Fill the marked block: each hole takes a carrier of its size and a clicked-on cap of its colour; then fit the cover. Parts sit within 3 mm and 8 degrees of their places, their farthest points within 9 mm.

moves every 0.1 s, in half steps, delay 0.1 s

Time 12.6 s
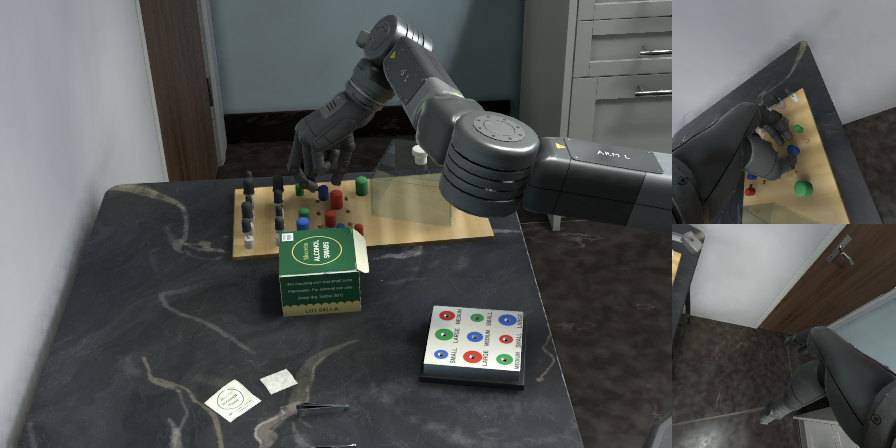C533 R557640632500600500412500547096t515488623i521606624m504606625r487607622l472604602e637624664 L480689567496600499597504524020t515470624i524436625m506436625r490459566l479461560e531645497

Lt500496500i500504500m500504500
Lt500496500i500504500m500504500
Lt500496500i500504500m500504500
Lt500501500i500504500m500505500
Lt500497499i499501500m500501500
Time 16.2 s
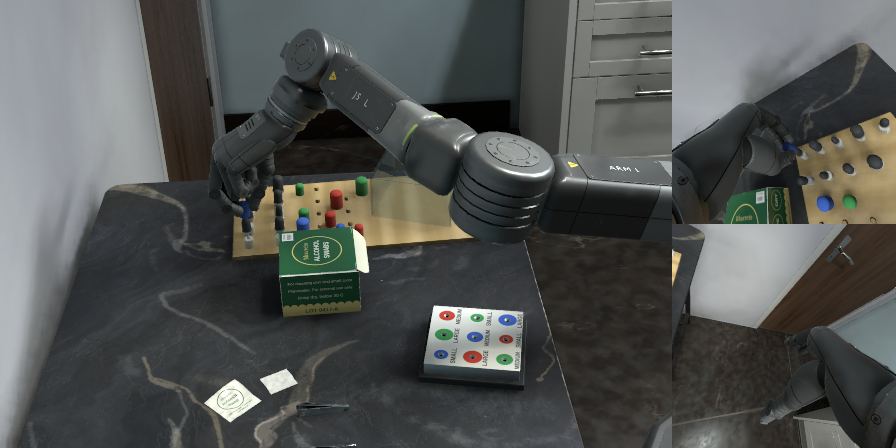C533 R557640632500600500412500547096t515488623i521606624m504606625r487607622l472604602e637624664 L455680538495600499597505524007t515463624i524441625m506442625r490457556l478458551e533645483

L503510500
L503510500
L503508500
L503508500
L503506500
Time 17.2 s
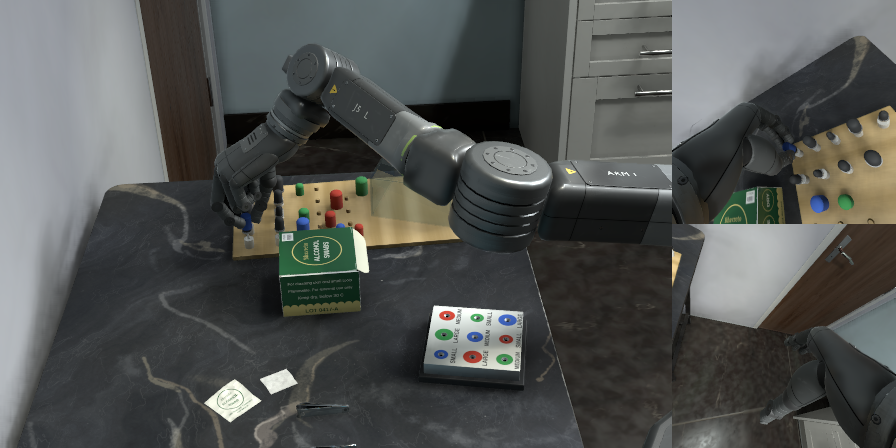C533 R557640632500600500412500547096t515488623i521606624m504606625r487607622l472604602e637624664 L456684538495600499597505524007t515463624i524441625m506442625r490457556l478458551e532647482

Lt500501500i500499500m500499500
L503500500t500501500i500499500
Lt500501500i500498500m500498500
Lt500502500i500497500m500497500
Lt500506500i500495500m500495500r500501501l500501501
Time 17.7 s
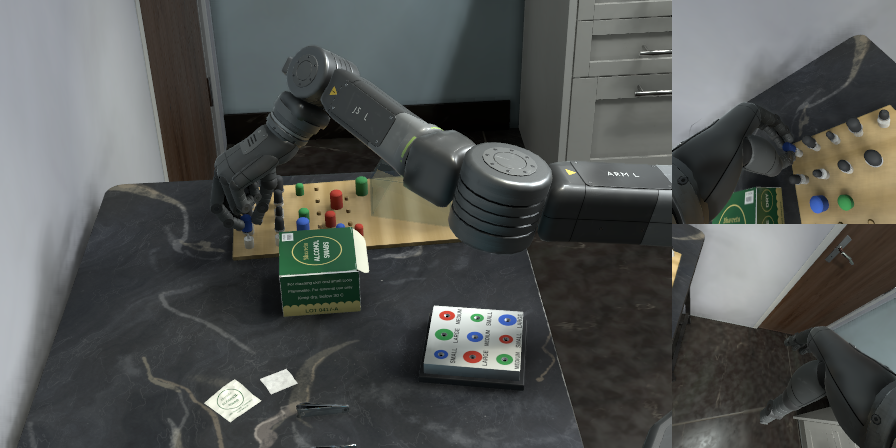C533 R557640632500600500412500547096t515488623i521606624m504606625r487607622l472604602e637624664 L456685538495600499597505524011t515465625i524439625m506440625r490457556l478458551e532647482

Li500495500m500495500r500503503l501503503
Lm500497500r500502506l501502505
Li500499500m500499500
Li500501501r500500503
L500496497r500500502l500500502
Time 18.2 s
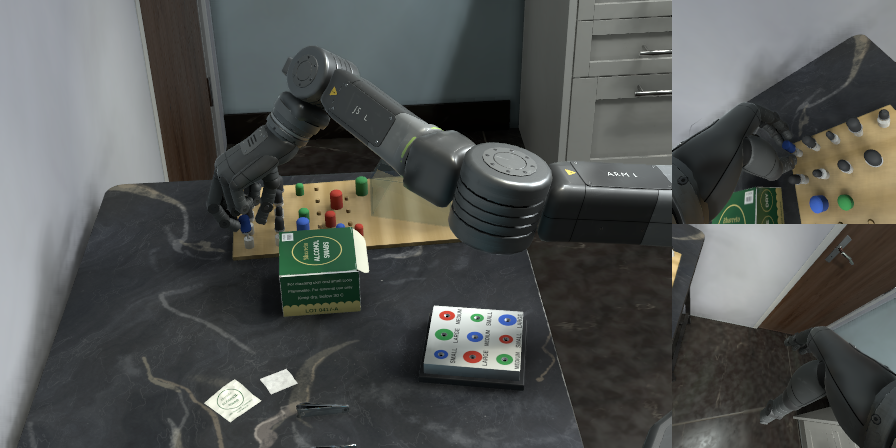C533 R557640632500600500412500547096t515488623i521606624m504606625r487607622l472604602e637624664 L456685538495600499597505524022t515471624i524434625m506435625r490460561l479461555e532647482

L497494497r500500502
L499482499r500500502l500500502
L504470504500502500500t500502500i500499500m500499501r500500502
L524458516500506500500r500500502l500500502
L544454532500510500500t500501500m500499500r500500502e504472507
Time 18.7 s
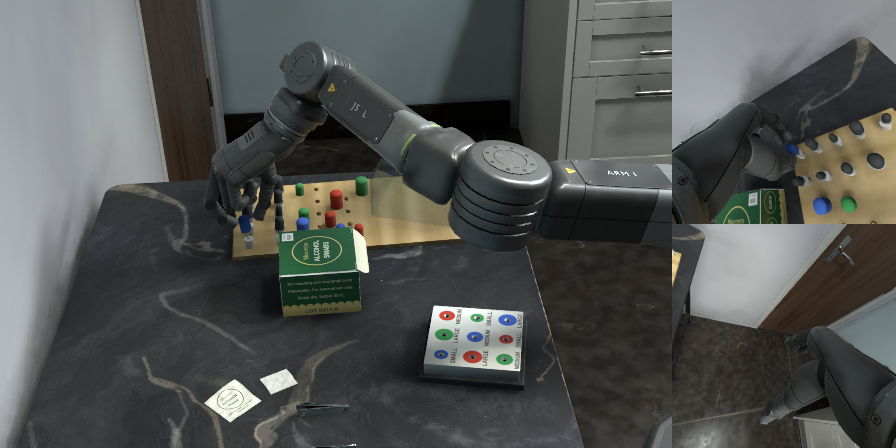C533 R557640632500600500412500547096t515488623i521606624m504606625r487607622l472604602e637624664 L455683538496600499597505524022t515472625i524435626m506435625r490460564l478461558e532646483

L568464552500512500500
L583482562500512500500
L591494571500512500500
L588500568500510500500
L582518563500512500500e497498520
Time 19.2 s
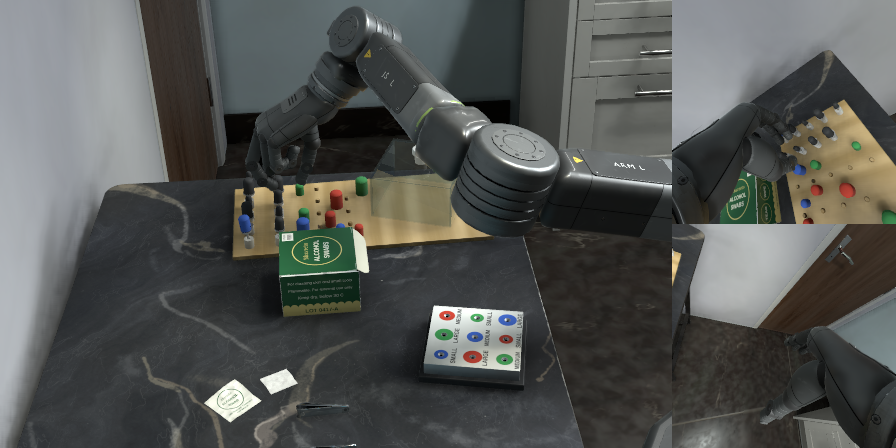C533 R558640632500600500412500547096t515488623i521606624m504606625r487607622l472604602e637624664 L471676550495600499599505515024t515473625i524434626m506434625r490460566l478461559e533642483

L569538550499512499500e495506515
L547546533499512499500e494516508
L524540516501510499500e494520500
L507522504e497512497
L504510499500504500500
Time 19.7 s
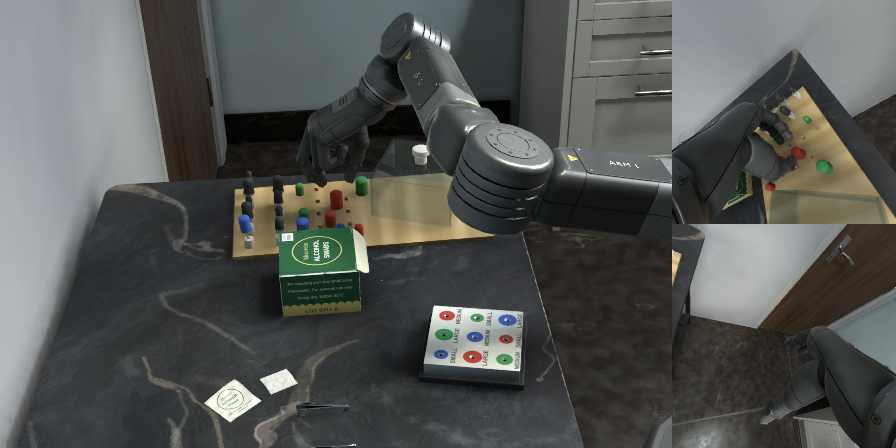C533 R557640632500600500412500547096t515488623i521606624m504606625r487607622l472604602e637624664 L485684561495600499600505505024t515473625i524434626m506434625r490460566l478461559e533643485

L501498499500502500500
hold
hold
hold
hold
L499498499
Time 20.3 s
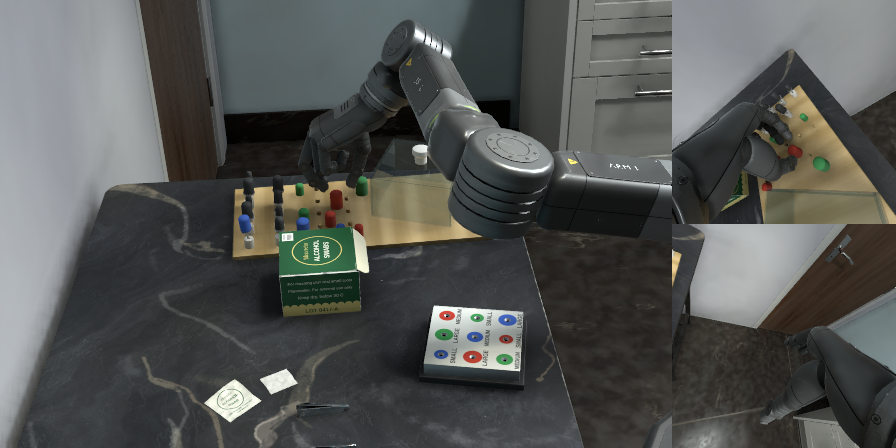C533 R558640632500600500412500547096t515488623i521606624m504606625r487607622l472604602e637624664 L485686561495600500600505503024t515473625i524434626m506434625r490460566l478461559e533644484

hold
hold
hold
L503504497
L502510496
L502516496
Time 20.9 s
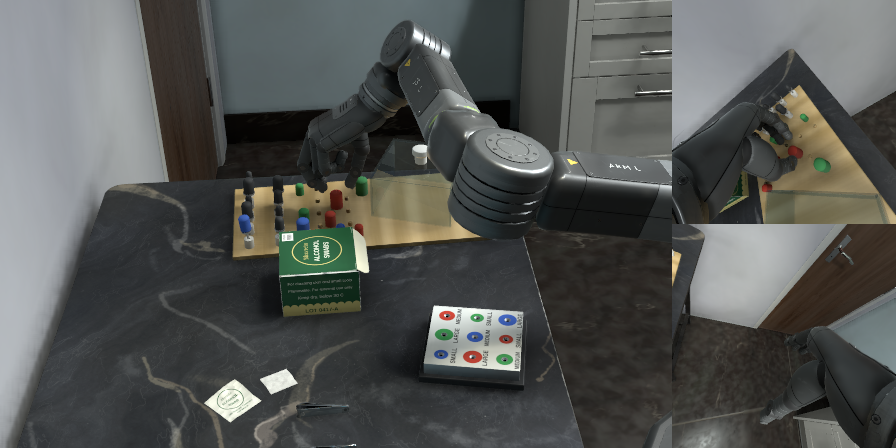C533 R558640632500600500412500547096t515488623i521606624m504606625r487607622l472604602e637624664 L485686561495600500600505503024t515473625i524434626m506434625r490460566l478461559e533644484

L501518499t500496500i500504500m500503500
L503514500t500494500i500506500m500505500
L503508500i500507500m500505500
Lt500495500i500507500m500505500
Lt500495500m500505500
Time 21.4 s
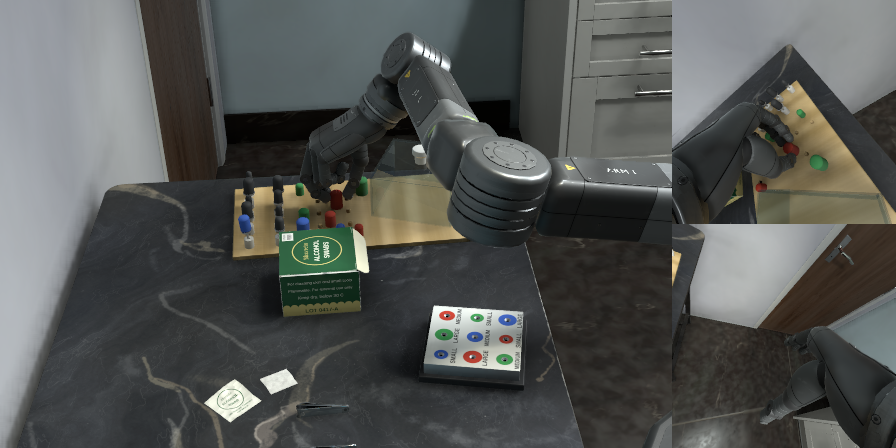C533 R557640632500600500412500547096t515488623i521606624m504606625r487607622l472604602e637624664 L485690561495600500600505503014t515468625i524439626m506438625r490460566l478461559e532646484

Lt500500499i500501499m500505500
Lt500496498i499505498m500501499
Lt501491497i499506498m500502498r500500499l501500499
Lt501489497i499506498r500500497l501500497
L500484500500504500500m500503499
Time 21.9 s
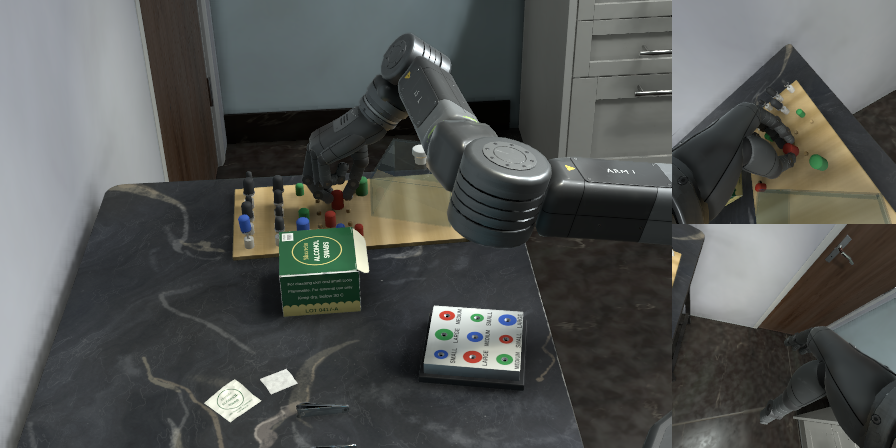C533 R557640632500600500412500547096t515488623i521606624m504606625r487607622l472604602e637624664 L485690561495600500600505503011t515467624i524442626m506441625r490460566l478461559e532646484

L494466500500508500500r500500497
L479442501500520500500r500500497l501499498
L458430502500528500500t502491498i498506499l501499498
L429432503500534500500m499504498r500500497l500499498e501484516
L409446506501536501500r500500497l500500498e496492528
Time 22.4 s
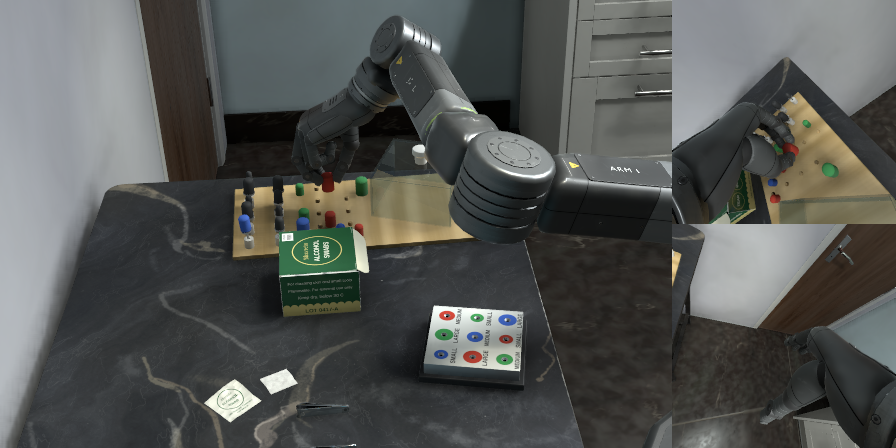C533 R558640632500600500412500547096t515488623i521606624m504606625r487607622l472604602e637624664 L481681561496600500600504491010t515466624i525442626m507441625r490460561l479460555e533644483

L395466505501536501500t502489497i499507497l500500498e492502544
L397486504501536501500t502488496i499508497m500504498r500499498l500499498
L418500503501536501500l500499498
L446508501500532503500r499499498
L473506501500520503500r499499499l500499499
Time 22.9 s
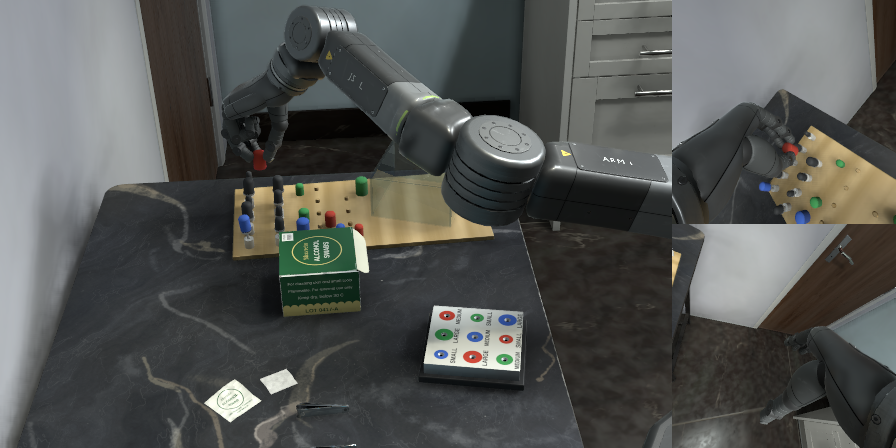C533 R557640632500600500412500547096t515488623i521606624m504606625r487607622l472604602e637624664 L457674562497600502592504462009t515466624i525442626m506441625r491459558l479459552e531645492

hold
L500498500501502501500
Lt501489497r500498499
hold
L504500499
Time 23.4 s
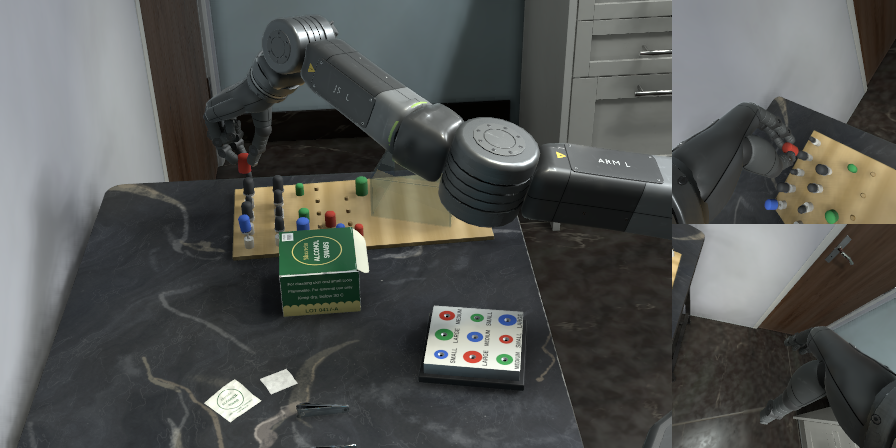C533 R558640632500600500412500547096t515488623i521606624m504606625r487607622l472604602e637624664 L453675563496600502588505453009t515466624i525442626m506441625r490458557l478458551e531646495

L506502500
L506506500
L506508500
L504508499
L503506500
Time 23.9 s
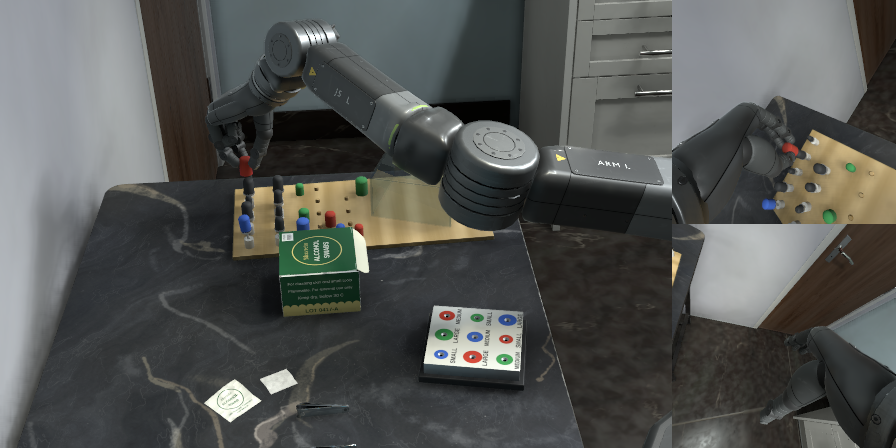C533 R558640632500600500412500547096t515488623i521606624m504606625r487607622l472604602e637624664 L454676563496600503588505453009t515466624i525443626m506441625r490457556l478458551e531647494

L503506500
L503508500
L501510499
L501510499
L501510499
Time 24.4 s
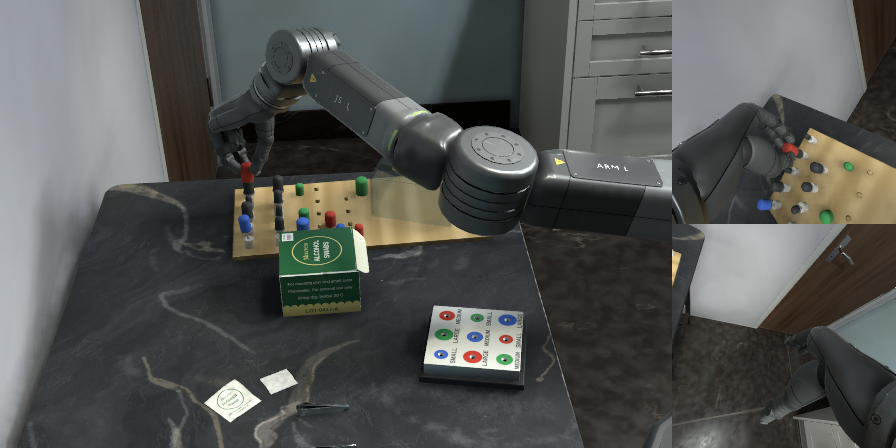C533 R558640632500600500412500547096t515488623i521606624m504606625r487607622l472604602e637624664 L454679563496600502588505453009t515466624i525443626m506441625r490457556l478458551e530648493

L503508500
L503508500
L503508500
L501508499
L501506499
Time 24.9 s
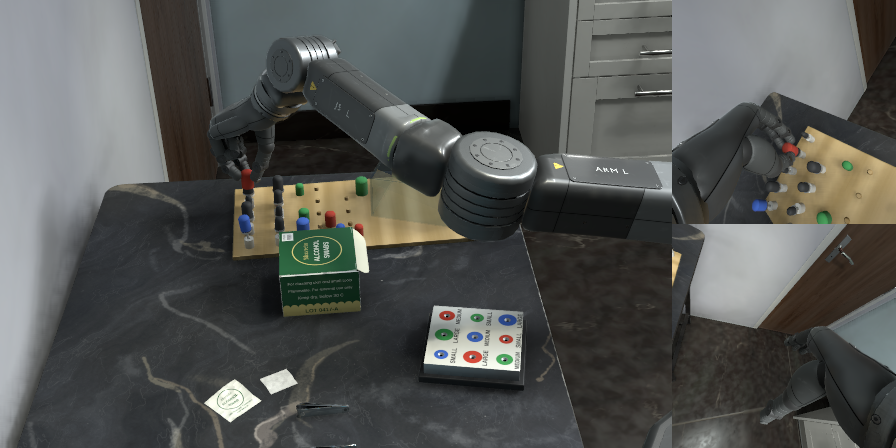C533 R558640632500600500412500547096t515488623i521606624m504606625r487607622l472604602e637624664 L454682563496600502588505453009t515466624i525443626m506441625r490457556l478458551e530650492

L503504500t501494498i499504498m500502499
L503502500t501500500i500501500m500501500
Lt500501500i500499500m500499500
Lt500501500i500498500m500498500
Lt500502500i500498500m500497500
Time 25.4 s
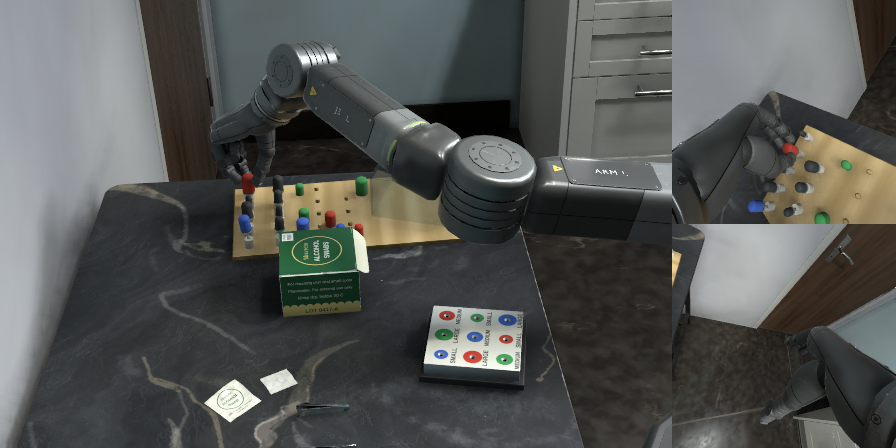C533 R558640632500600500412500547096t515488623i521606624m504606625r487607622l472604602e637624664 L454683563495600502588505453012t515468624i525442626m506441625r490457556l478458551e530650492

Lt500502500i500497500m500497500
Lt500505500i499492500m500494500r500502503l500502502
Lt500504500i499493500m500496501r500503504l501502503
Li499496500r500502506l501502506
Lm500499500
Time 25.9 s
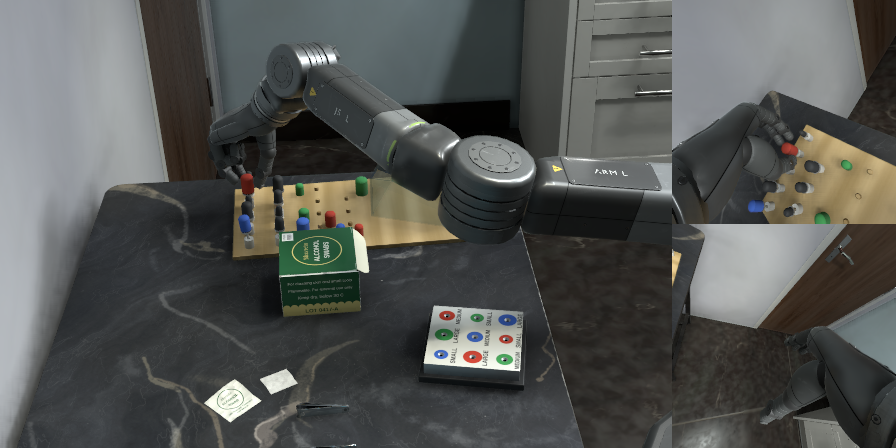C533 R557640632500600500412500547096t515488623i521606624m504606625r487607622l472604602e637624664 L454684563496600502588505453023t515472624i524434626m506434625r490459558l478460553e530651492

Ll500501503
Lr500500502l500500502
L503496500r500500502l500500502
Lr500500502
Lr500500502
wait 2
L503486500
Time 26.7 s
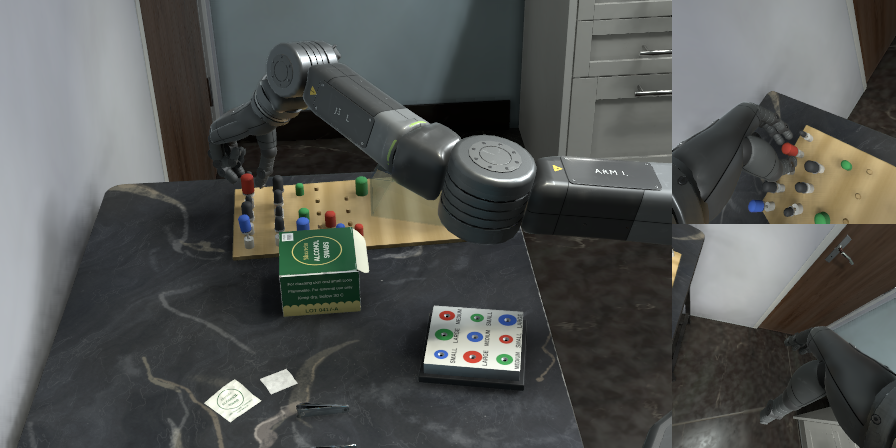C533 R557640632500600500412500547096t515488623i521606624m504606625r487607622l472604602e637624664 L454683563496600502588505453025t515473624i524433626m506433625r490460565l478461559e530650492

L506476500500502500500
L517464506500506500500
L534462512500512500500t500497500i500503499m500502500
L559472524500518500500t501496499m500501500e505486485
L578490531500522500500t501492498i499505499m500503499r500500498l501500499
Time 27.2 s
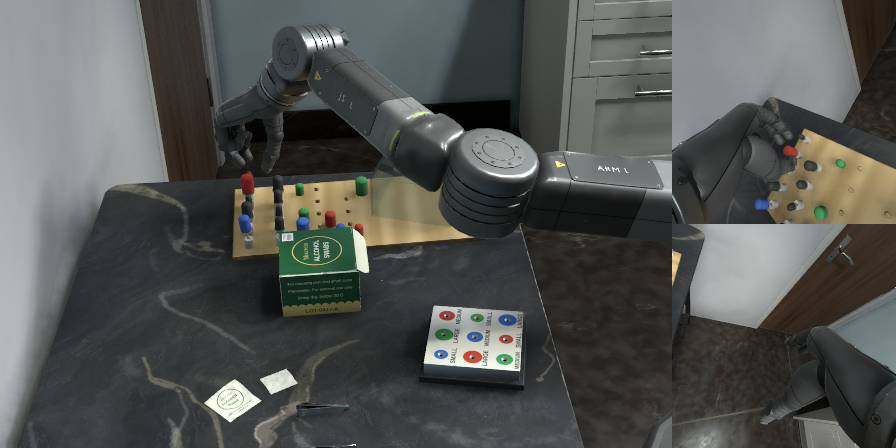C533 R557640632500600500412500547096t515488623i521606624m504606625r487607622l472604602e637624664 L458677565496600503586505448022t515472624i524435625m506434625r490460566l478461559e530648492

L575518531500526500500t501500500i499500500m501500500r500500501l500500501
L557538523500526500500t500498500i500501500m500501500r500501500l501500500
L534546512499526499500t500495499i500502499m500503499r500500498l500500498
L515538505501522499500t500501501i500500501m500501501r500500501l501500500
L504520499501514499500t500499500i500501500m500501500r500500501l500500501
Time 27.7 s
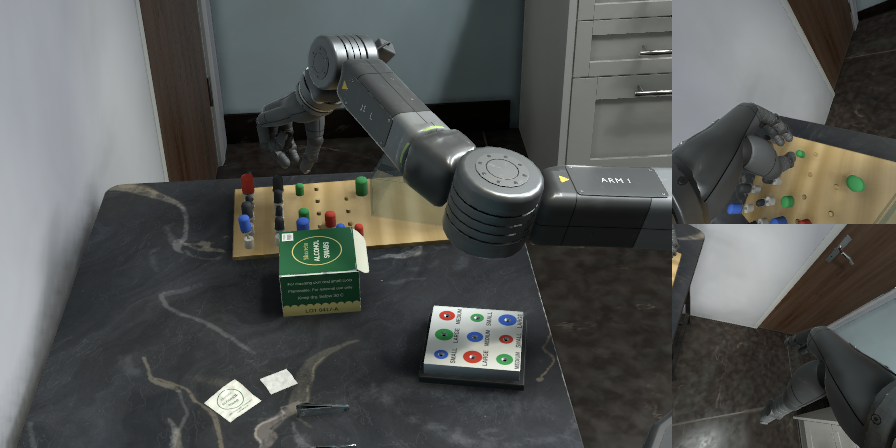C533 R557640632500600500412500547096t515488623i521606624m504606625r487607622l472604602e637624664 L472684570496600503573505431013t515466623i523438624m506437624r490460564l479461558e531651486

L501506499t500504501i500498501m500499501r500500502
L501498499500502500500
hold
hold
L501506499
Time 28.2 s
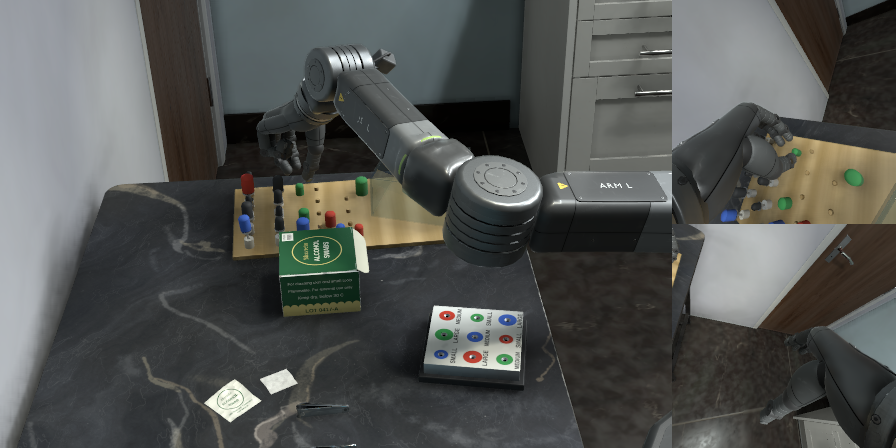C533 R558640632500600500412500547096t515488623i521606624m504606625r487607622l472604602e637624664 L472686570497600504569505428018t515469624i523437626m506436625r490460566l479461560e531653485

L501516499
L501526499
L501526499t500498500i500504500m500503500
L501522499t500495500i500506500m500505500
L503512500i500506500m500505500
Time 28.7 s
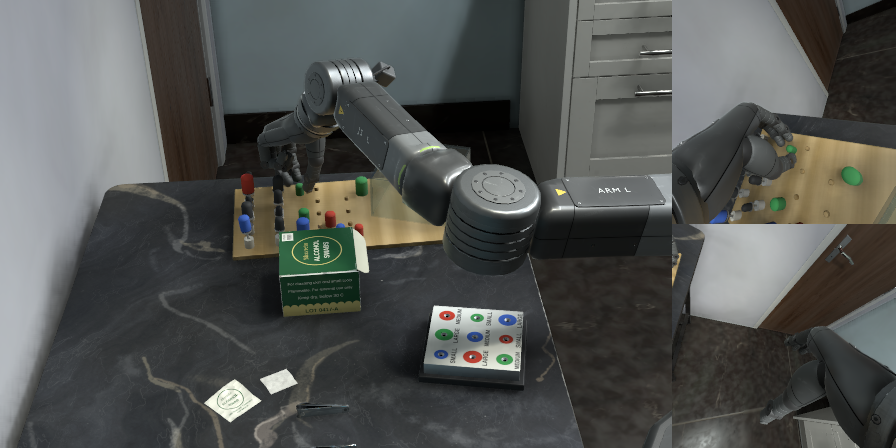C533 R557640632500600500412500547096t515488623i521606624m504606625r487607622l472604602e637624664 L472691570497600504569505428015t515468624i523438626m506438625r490460566l479461560e530655484

L503504500t500496500i500506500m500505500
Lt500496500i500506500m500505500
Li500507499m500505500
Lt500499499i500503499m500501499
Lt500494498i499503498m500502498r500500499l500500499
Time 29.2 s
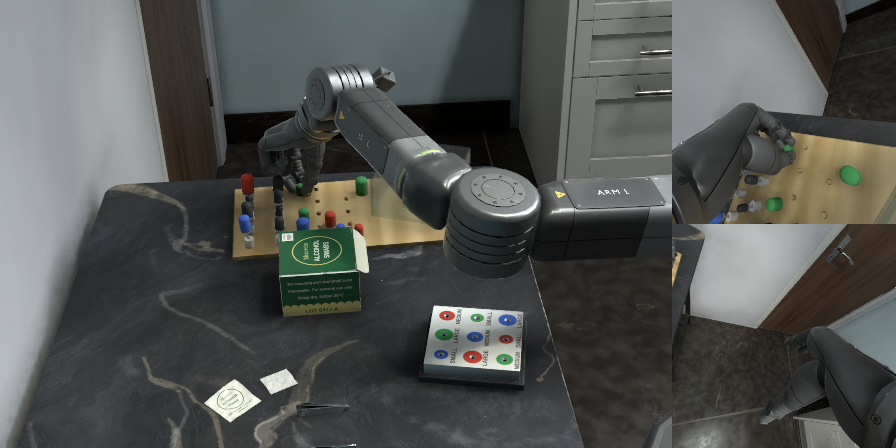C533 R558640632500600500412500547096t515488623i521606624m504606625r487607622l472604602e637624664 L472692570497600504569505428005t515465625i524446626m506444626r490460566l479461560e530656484

L501496499t501489496i499504498m500503497r500500497l501500497
L500484500t501487496m500504498e500488508
L497468500500498500500i499505498r500500497
L484446501500494500500t501490497i498506498m500505498r500500497l501500497
L466438502500492500500
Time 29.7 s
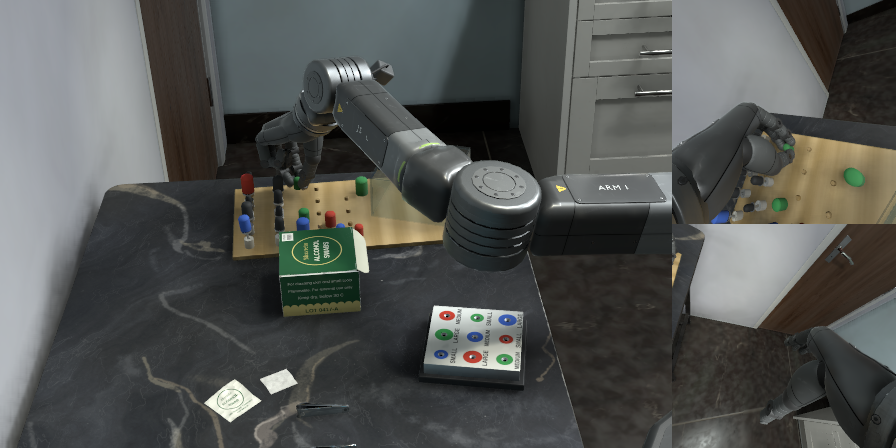C533 R558640632500600500412500547096t515488623i521606624m504606625r487607622l472604602e637624664 L471689570497600503570505429003t515462624i524446625m506444625r490460563l479461557e531654484

L442444505500492500500r500500497
L426462506499492501500r500500497l500500498
L432480504499490501500
L452490501500490503500
L475496499r500499498l500499498
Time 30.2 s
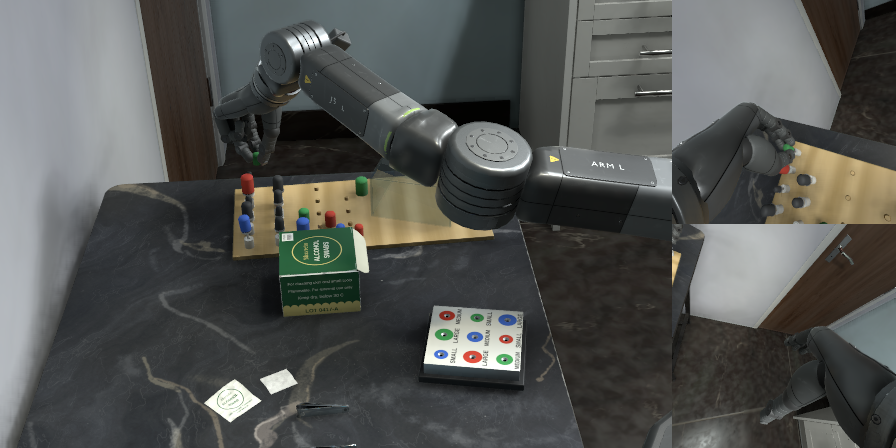C533 R557640632500600500412500547096t515488623i521606624m504606625r487607622l472604602e637624664 L456679571497600503575504434003t515463624i524446626m507444625r491460559l479461553e530650499

hold
hold
Lr499499499l500499499
hold
L503500500
L503502500t502490497r500498499l500499500
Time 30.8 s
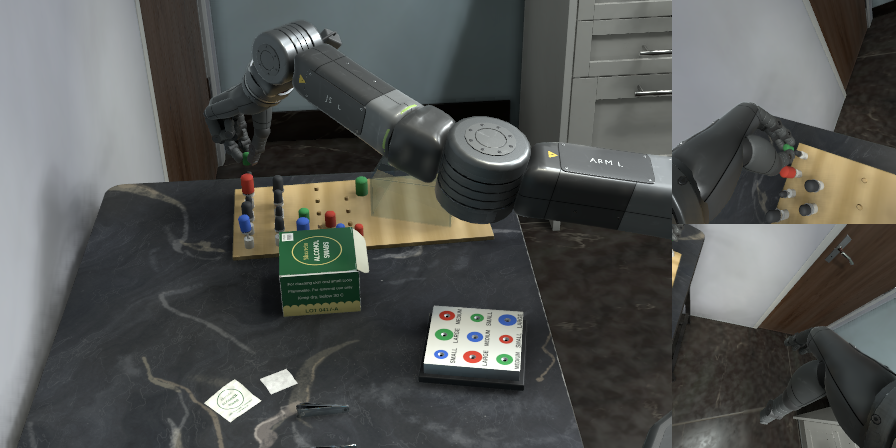C533 R558640632500600500412500547096t515488623i521606624m504606625r487607622l472604602e637624664 L454679571496600503576505436003t515463624i524446626m507444625r490459556l478459551e530650502

L504506499
L504506499
L504506499
L503506497
L503508497
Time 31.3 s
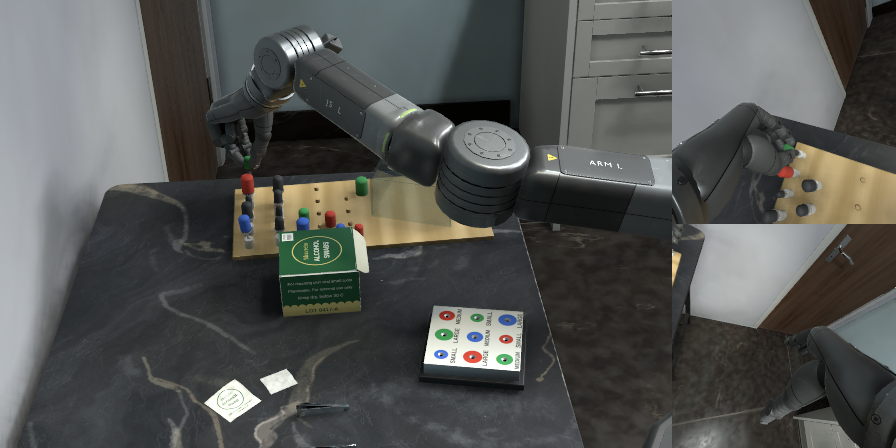C533 R558640632500600500412500547096t515488623i521606624m504606625r487607622l472604602e637624664 L454681571496600503576505436003t516463624i524446626m507444625r490457556l478458551e530651501

L501508499
L503508500
L501506499
L501506499
L501504499
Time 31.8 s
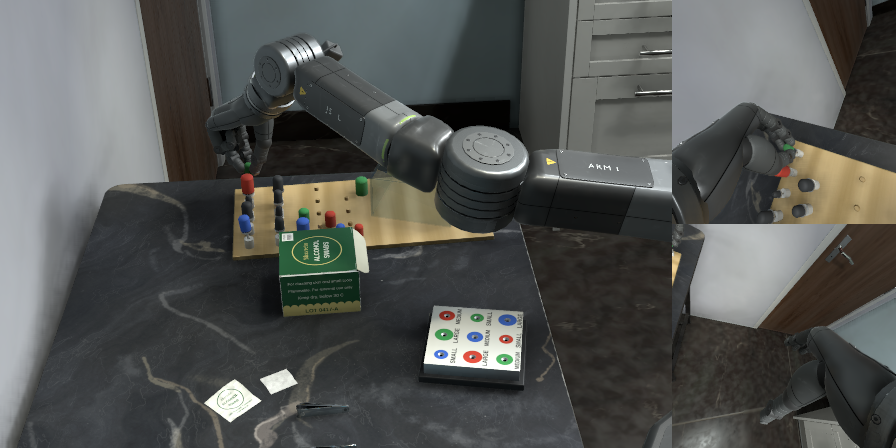C533 R557640632500600500412500547096t515488623i521606624m504606625r487607622l472604602e637624664 L454684571496600503576505436003t516463624i524446626m507444625r490457556l478458551e529652500

L503504500
L503502500
L503502500
hold
L501500499t500495498i499503499m500502499
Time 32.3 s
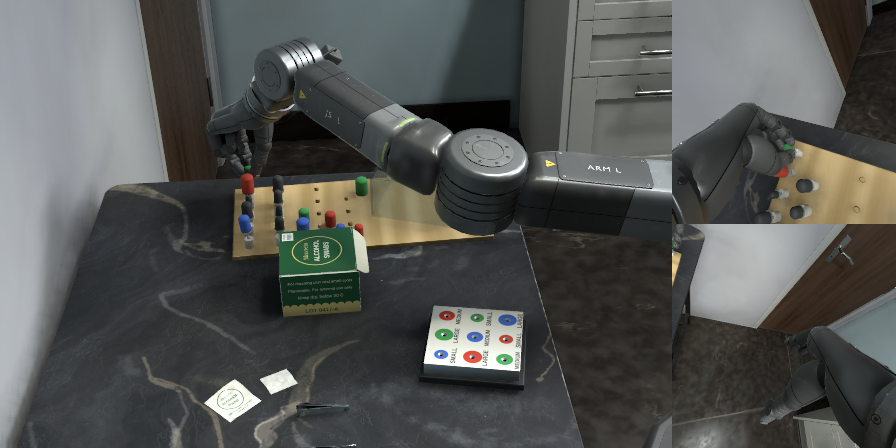C533 R558640632500600500412500547096t515488623i521606624m504606625r487607622l472604602e637624664 L453685571496600503576505436003t516463624i524446626m507444625r490457556l478458551e529653500

L501500499t500499500i500501500m500501500
Lt500501500i500499500m500499500
Lt500501500i500498500m500498500
L504498499t500502500i500498500m500497500
Lt500502500i500497500m500497500
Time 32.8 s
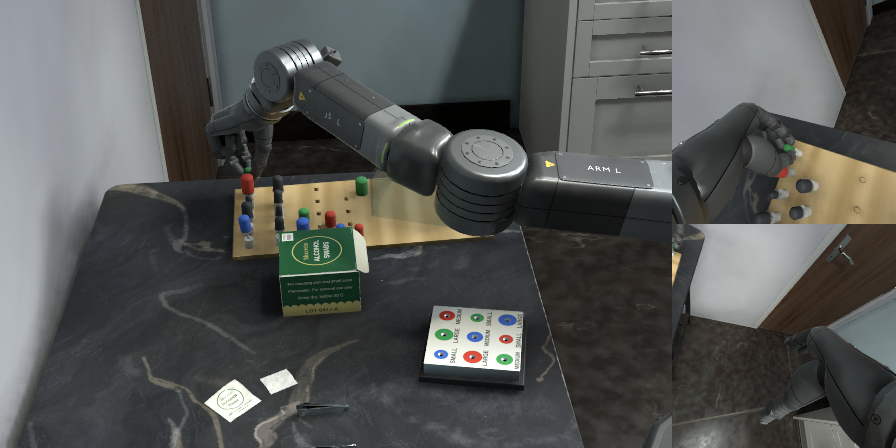C533 R557640632500600500412500547096t515488623i521606624m504606625r487607622l472604602e637624664 L453686571496600503576505436007t516465624i524444626m507442625r490457556l478458551e529653500

Lt500505500i500491500m500494500r500501504l500501503
Lt500503500i500493499m500494500
Lm499495500r500502507l501502506
Lt499501500i499500500m500499500l500501503
L501496501m500501500r500500503l500500503
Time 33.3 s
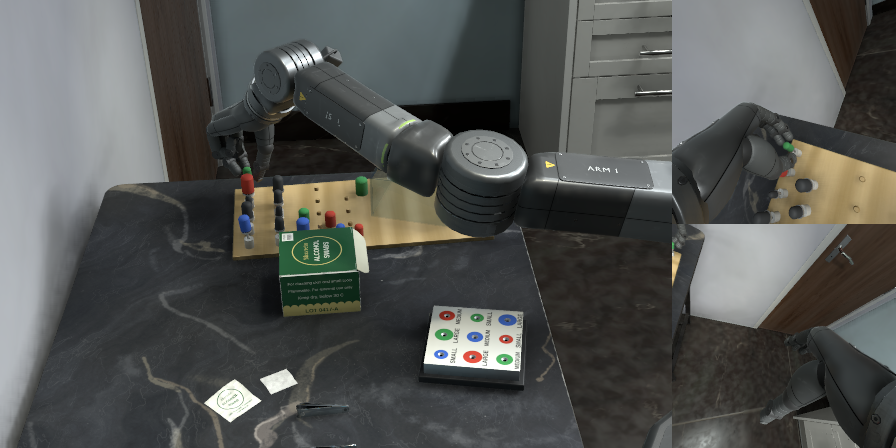C533 R557640632500600500412500547096t515488623i521606624m504606625r487607622l472604602e637624664 L453686571496600503576505436019t516469624i524436625m506435625r490459562l478460556e529653500

L497496506i500501500r500500502l500500502
L496488507r500500502
L497476503
L513468499500506500500t500503500i500497500m500497500r500500502l501500501e503482506
L534470495500520500500
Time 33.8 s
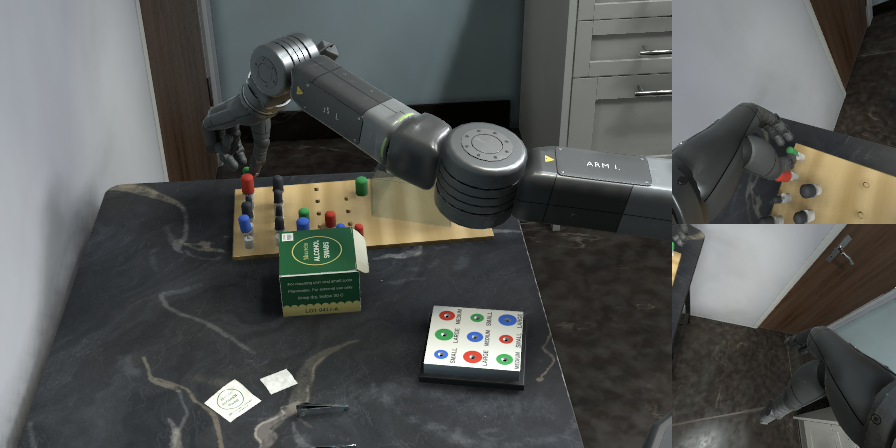C533 R557640632500600500412500547096t515488623i521606624m504606625r487607622l472604602e637624664 L452683572496600503576505435018t515470624i524437625m507436625r490459565l478460558e530652503

L554476493500532500500
L568484494500538500500l500501501
L577490494501538499500
L582494494501540499500
L582496494500540500500
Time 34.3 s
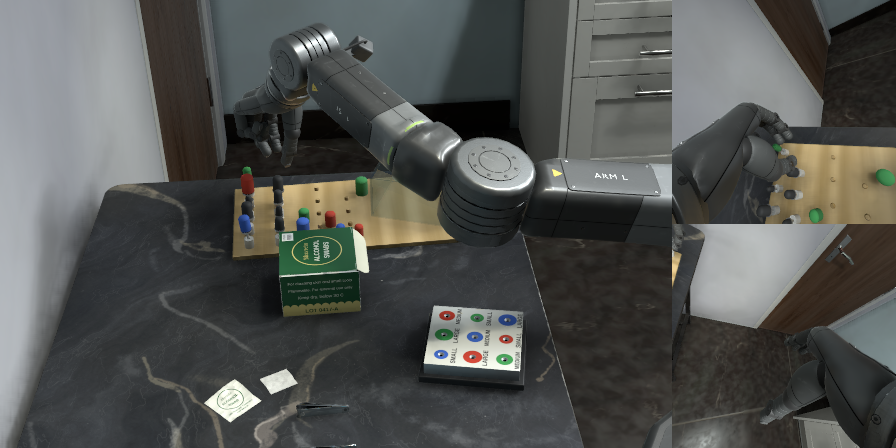C533 R557640632500600500412500547096t515488623i521606624m504606625r487607622l472604602e637624664 L467679571497600504556505417024t515472624i524434625m507433625r490459566l479461560e530651492

L582498494499540499500e505510462
L579502494499540499500e504510469
L579508494500540497500e504514472
L572516495501540499500
L561520495501540499500
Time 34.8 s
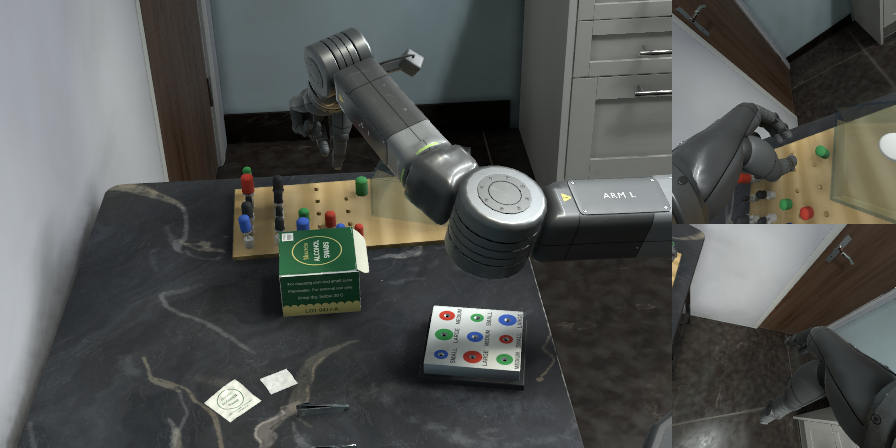C533 R558640632500600500412500547096t515488623i521606624m504606625r487607622l472604602e637624664 L486680570499600504524505403024t515472624i524434625m507433625r490459566l479461560e531655481

L544524497500540500500
L527522499499540499500
L514516500500532500500
hold
L501500499500504500500
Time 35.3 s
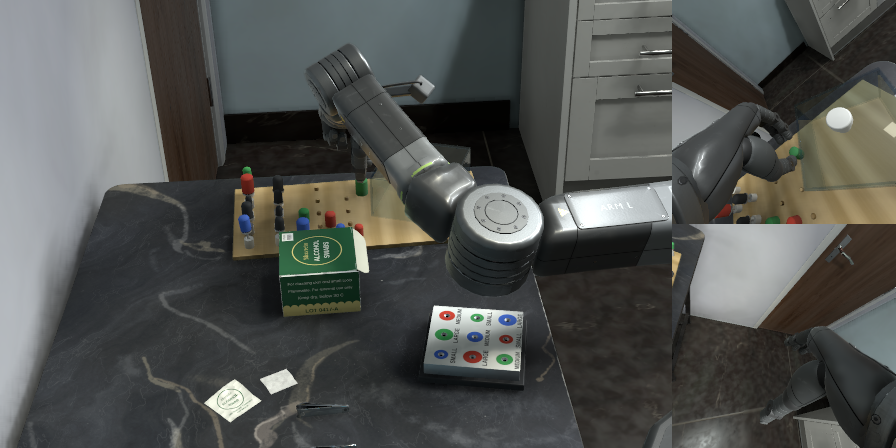C533 R557640632500600500412500547096t515488623i521606624m504606625r487607622l472604602e637624664 L494686569500600505494505400024t515472624i524434625m507433625r490459566l479461560e531660480

hold
hold
L501504499
L500512497
L500518497
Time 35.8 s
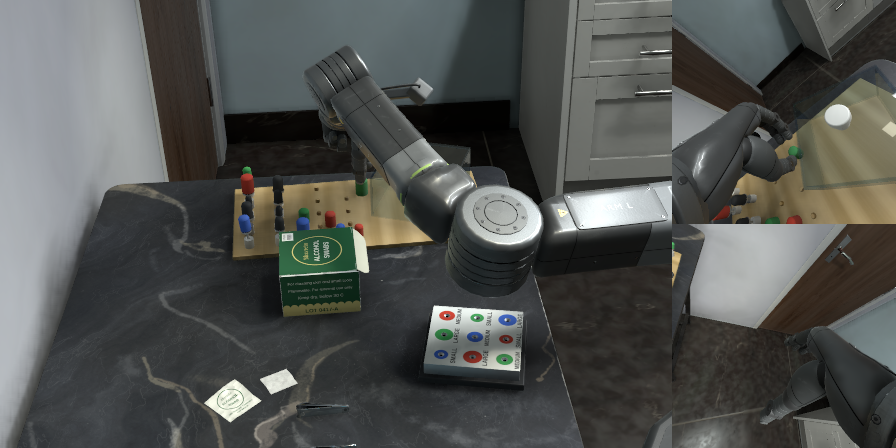C533 R558640632500600500412500547096t515488623i521606624m504606625r487607622l472604602e637624664 L494686569500600505493505400024t515472624i524434625m507433625r490459566l479461560e531660481

L500518497t500497500i500503500m500503500
L501514499t500495500i500505500m500505500
L501508499i500505500
L503502500500500500500t500496500i500505500m500505500
Lt500496500i500505500m500505500
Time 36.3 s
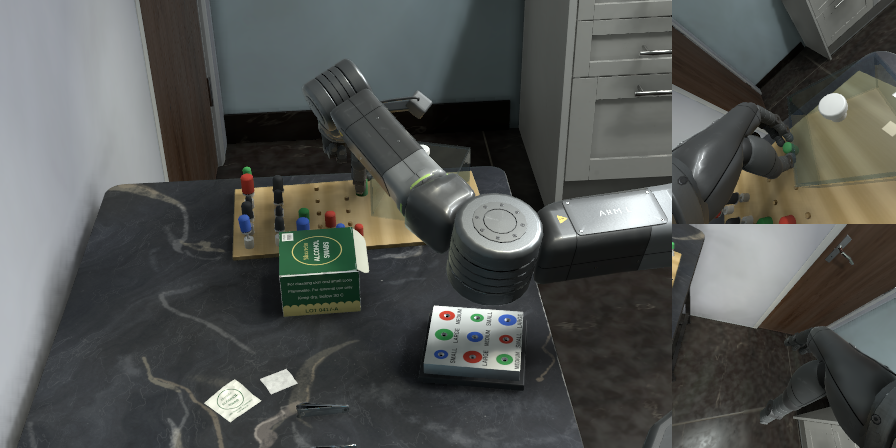C533 R557640632500600500412500547096t515488623i521606624m504606625r487607622l472604602e637624664 L494690569500600505493505400015t515468624i524439625m507438625r490459566l479461560e531662480

Lt500501500i500503500m500505500
Lt500498499m500501499
Lt501493498i499503499m500501499r500500499l500500499
L501496499t501488496i499504498m499502498r500500497l501500497
L499482499500496500500t501491498
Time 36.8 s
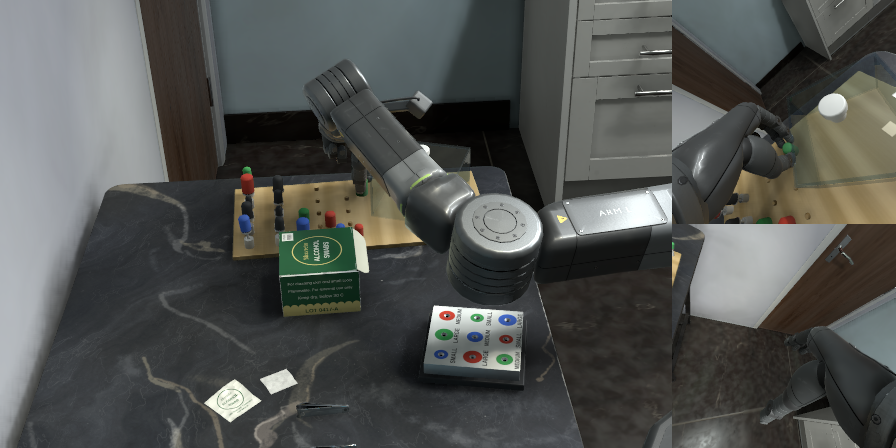C533 R557640632500600500412500547096t515488623i521606624m504606625r487607622l472604602e637624664 L494691569500600505493505400012t515467624i524441626m507440625r490459566l478461559e531662480

L493466496500490500500m500504499r500500497l501499497e501480501
L475452485500478500500i499505499r500500497l501500497e503470497
L453448470500466500500t501492498r500500497l500500498
L429450457500460500500r500500497l500500498
L414460449500460500500i499505498r500500497l500500498
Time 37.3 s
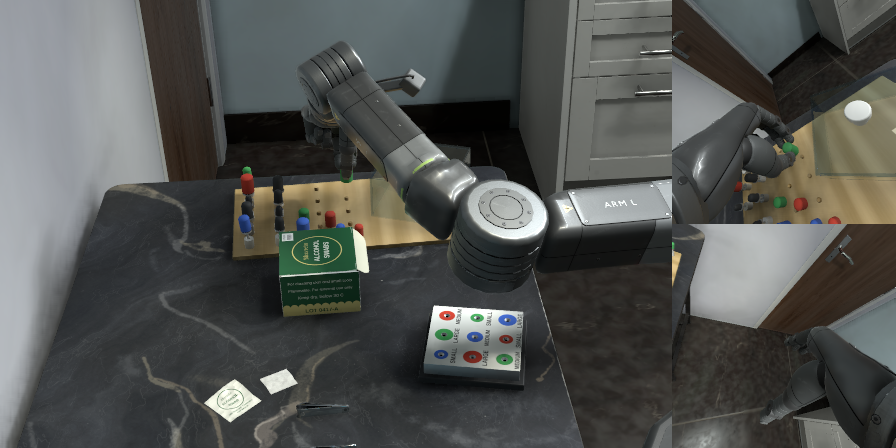C533 R558640632500600500412500547096t515488623i521606624m504606625r487607622l472604602e637624664 L487682565500600505511505401011t515466624i524441626m507441625r490460561l479461555e531657479

L405468446500460500500t501491497l500499498
L405478446499460501500t501490497m499504498r500499497l500499498
L408482446499460501500t501489497i499506498m499505498
L417488449500460503500l500499499e496482523
L432492460500460503500r499499499l500499499
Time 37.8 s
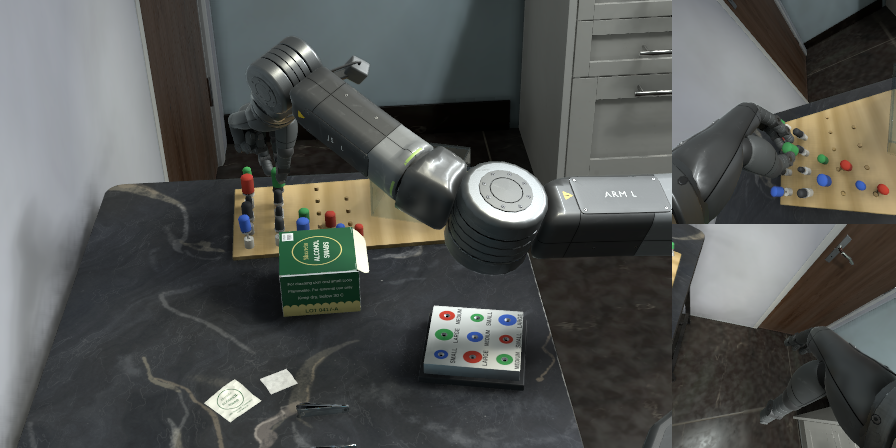C533 R557640632500600500412500547096t515488623i521606624m504606625r487607622l472604602e637624664 L464676552499600504543504410010t515466624i524441625m506441625r490459557l479460552e531653482

L454494472500462503500
L478498485499476501500
Lr500499499
L500496500
hold
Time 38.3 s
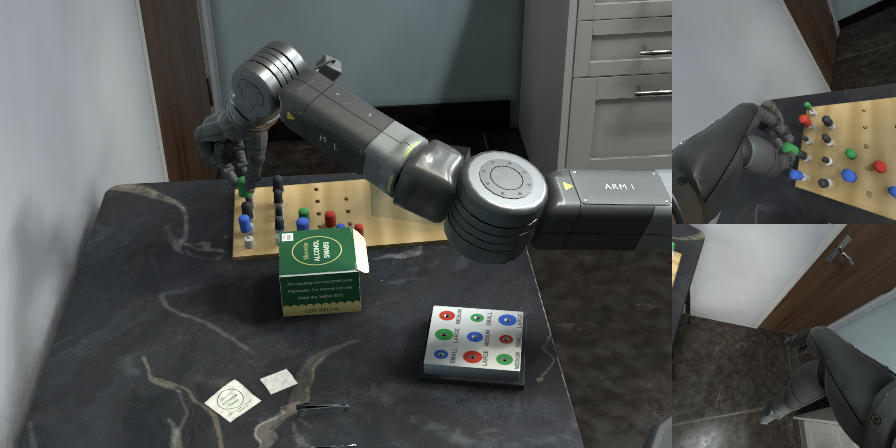C533 R557640632500600500412500547096t515488623i521606624m504606625r487607622l472604602e637624664 L455675546497600504562505421010t515466624i524441625m506441625r490458556l478459551e531651483

hold
L504500502
L506502500
L504506499
L503506497
L504508499
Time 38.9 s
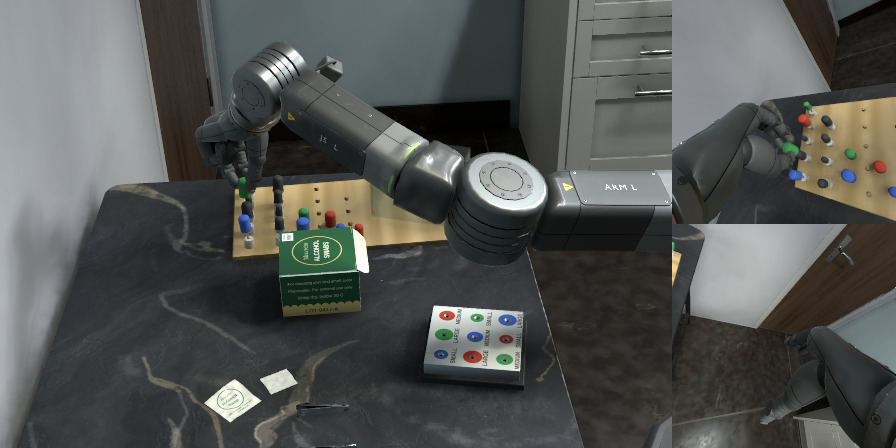C533 R557640632500600500412500547096t515488623i521606624m504606625r487607622l472604602e637624664 L455676547497600503561505421010t515466624i524441625m506441625r490457556l478459551e531651483

L504506499
L503508500
L503508500
L503510500
L501508499
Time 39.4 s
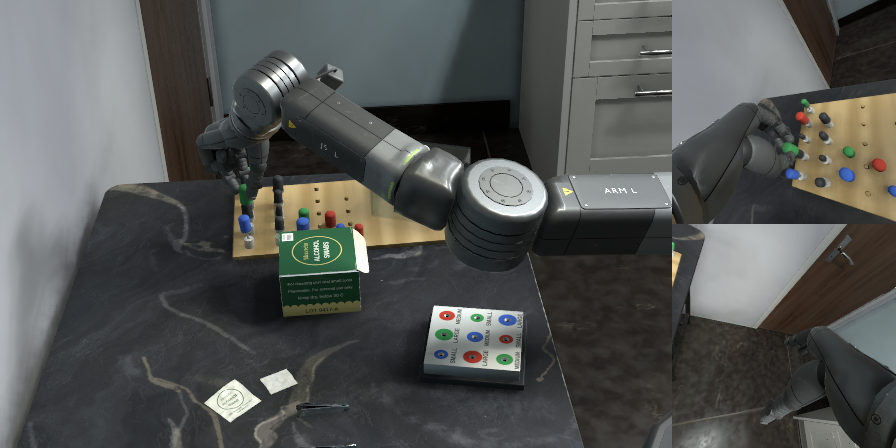C533 R557640632500600500412500547096t515488623i521606624m504606625r487607622l472604602e637624664 L455679546497600503561505421010t515466624i524441625m506441625r490457556l478459551e531653482

L501508499
L503508500
L503510500
L503510500
L504508499
